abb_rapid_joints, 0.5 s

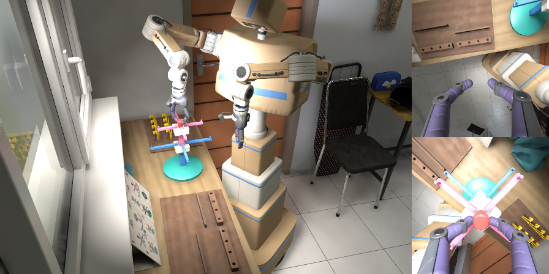R joints 118 31 -125 127 -60 7 -93, 316 -239 299, 1 0 -100, 6 -100 0, 24, tips 0 -19 145, 0 21 146. L joints 115 12 -108 106 -71 19 -132, 356 119 350, 0 -1 -100, -72 -70 0, 27, tips 0 22 146, 0 -22 147. Torso joints 598. Base. Camera 1355 735 1177, -65 -51 -57, -62 79 -1
T_ROB_R: MoveAbsJ [118.2,30.9,-125.1,127.0,-60.4,6.9,-92.5], vmax, fine, tool0;
T_ROB_R: g_MoveTo 24.2;
T_ROB_R: Set_thumb [0.0,-19.5,144.9];
T_ROB_R: Set_index [0.0,21.4,145.6];
T_ROB_L: MoveAbsJ [114.6,11.8,-107.9,105.7,-71.1,19.0,-132.5], vmax, fine, tool0;
T_ROB_L: g_MoveTo 27.2;
T_ROB_L: Set_thumb [0.0,21.8,146.0];
T_ROB_L: Set_index [0.0,-22.0,147.0];
Set_torso [598.1];
Set_base [0.0,0.0,0.0];

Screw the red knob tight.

T_ROB_R: MoveAbsJ [116.4,32.3,-122.3,126.6,-63.3,6.9,-30.1], vmax, fine, tool0;
T_ROB_R: g_MoveTo 9.7;
T_ROB_R: Set_thumb [0.0,10.8,129.1];
T_ROB_R: Set_index [0.0,-23.3,118.9];
T_ROB_L: MoveAbsJ [114.6,11.8,-107.8,105.7,-71.1,19.1,-132.5], vmax, fine, tool0;
T_ROB_L: g_MoveTo 27.6;
T_ROB_L: Set_thumb [0.0,22.3,145.7];
T_ROB_L: Set_index [0.0,-21.9,147.0];
